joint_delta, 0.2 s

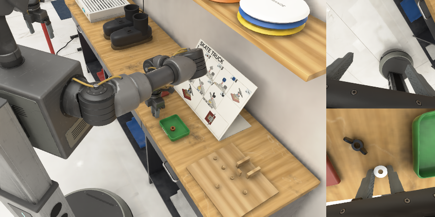R joints 85 30 -118 100 -60 -10 14, 483 -235 12, 0 0 -100, -58 -81 0, 27. L joints 122 47 -116 102 -84 21 141, 509 376 305, 0 0 -100, 0 -100 0, 110. Torso joints 755. Base. Camera -386 -660 1024, 64 28 -71, 40 -92 -1

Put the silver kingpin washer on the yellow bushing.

R503500501501498502501493 L500500500499500500500500 B500500500
